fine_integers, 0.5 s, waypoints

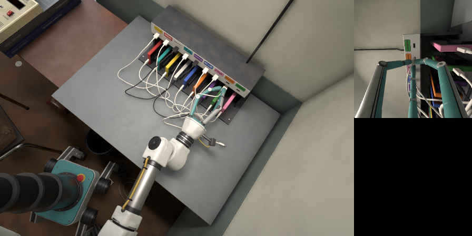R 566 -557 146, 95 -29 15, 28 48 -83, 6, tips 0 -9 199, 9 6 199, -6 5 199. Base. Camera 180 -464 841, 32 3 -95, 33 -94 8
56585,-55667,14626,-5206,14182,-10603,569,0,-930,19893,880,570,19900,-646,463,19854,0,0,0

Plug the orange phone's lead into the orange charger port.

57433,-55734,14553,-5188,14205,-10646,0,0,-523,19773,258,183,19682,-169,109,19666,-4,-7,-1
